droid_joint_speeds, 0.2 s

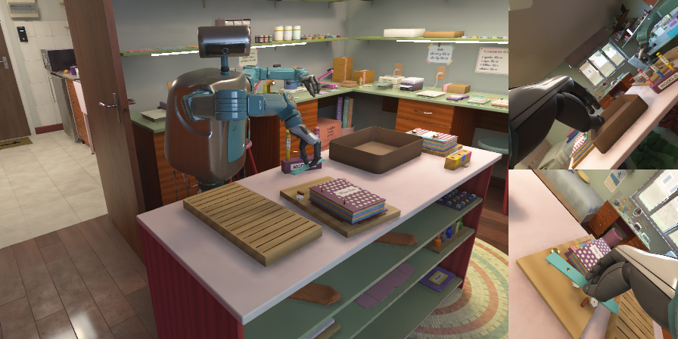R joints 118 46 -107 125 59 -88 105, 509 -204 926, 0 0 -100, 92 -39 0, 8, tips 15 35 123, 21 57 125, 4 60 125. L joints 93 110 -85 84 -7 74 90, 387 515 1038, 45 -50 -74, -49 56 -67, 14, tips 15 -32 124, 21 -61 126, 4 -61 125. Torso joints 217. Base. Camera 735 -1372 1385, -32 87 -38, 94 34 -3

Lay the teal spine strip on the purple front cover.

[-0.01, 0.42, -0.02, -0.09, -0.11, 0.66, -1.05, 0.94, 0.000, 0.000, 0.000, 0.000, 0.000, 0.000, 0.000, 0.000, 0.000, 0.00, 0.00, 0.00, 0.00, 0.00, 0.00, 0.00, 0.86, 0.000, 0.000, 0.000, 0.000, 0.000, 0.000, 0.000, 0.000, 0.000, 0.000, 0.000, 0.000, 0.00]
